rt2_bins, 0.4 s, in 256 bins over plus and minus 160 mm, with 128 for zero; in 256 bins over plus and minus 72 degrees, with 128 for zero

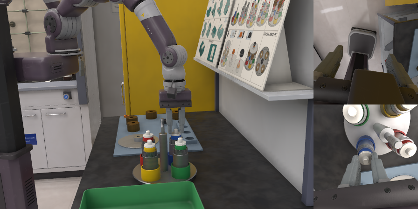R -71 -636 130, 0 0 -100, -33 94 0, 25. L 413 4 232, 0 0 -100, 0 -100 0, 94. Base. Camera -1024 -873 442, 93 29 -23, 29 -96 -4

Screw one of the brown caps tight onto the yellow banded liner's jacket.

0 145 142 127 128 128 128 77 128 128 128 128 128 128 0 128 128 128
